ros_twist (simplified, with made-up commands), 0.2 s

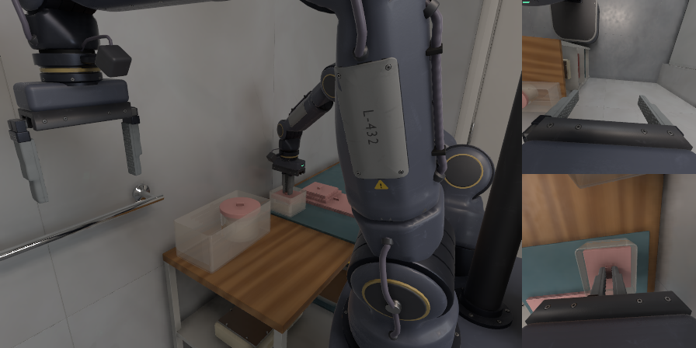R 583 -330 85, 0 -1 -100, 100 -4 0, 11. L 406 398 387, 0 0 -100, 0 100 0, 110. Base. Camera -13 568 534, 59 -73 -34, -78 -63 0

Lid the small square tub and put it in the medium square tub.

right_twist: {linear: {x: 0.000, y: 0.000, z: 0.000}, angular: {x: 0.00, y: 0.00, z: 0.00}}
right_gripper: {position: 0.026}
left_twist: {linear: {x: 0.000, y: 0.000, z: 0.000}, angular: {x: 0.00, y: 0.00, z: 0.00}}
left_gripper: {position: 0.110}
cmd_vel: {linear: {x: 0.000, y: 0.000}, angular: {z: 0.00}}
